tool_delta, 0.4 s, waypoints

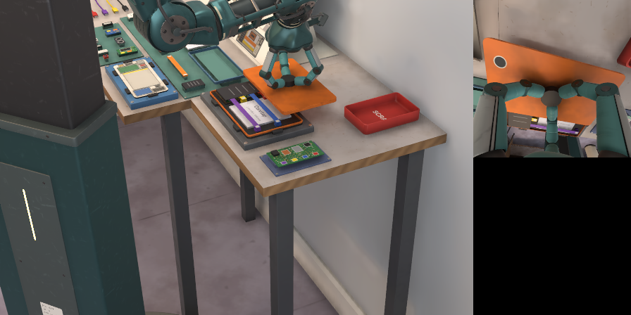R 78 794 1444, -1 100 0, 15 0 -99, 26, tips 0 -22 135, 18 10 134, -19 11 135. Base. Camera 836, -2 56 83, 100 4 0

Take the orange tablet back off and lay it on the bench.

R554473517500500500485t500517487i480488483m521488482 B500500500
